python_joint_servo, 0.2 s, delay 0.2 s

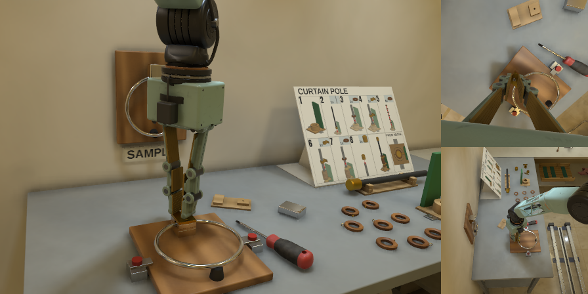R joints 45 57 87 0 36 -166, 659 -618 72, 0 0 -100, -85 -53 0, 19. Torso joints 182. Camera 44 -387 383, 86 -43 -28, -43 -90 6
arm.servo_j([0.777, 0.999, 1.513, -0.002, 0.634, -2.903])
arm.gripper.move(0.019)
torso.move(0.182)

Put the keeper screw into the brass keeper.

arm.servo_j([0.770, 0.997, 1.516, -0.002, 0.631, -2.895])
arm.gripper.move(0.016)
